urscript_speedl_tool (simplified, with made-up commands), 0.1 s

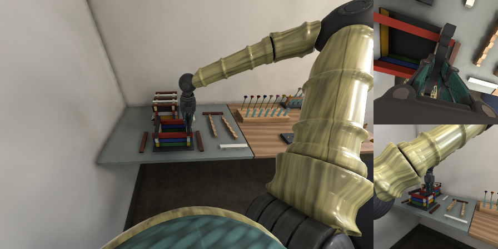R 6 466 561, 0 100 0, 100 0 5, 16. Base. Head -26 41. Camera 621, 0 66 75, 100 0 0

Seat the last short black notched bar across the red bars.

speedl(in_tool([0.000, 0.000, 0.018, 0.00, 0.00, 0.00]), a=5)
rq_move(235)
set_base([0.000, 0.000, 0.00])
set_head([0.00, 0.00])
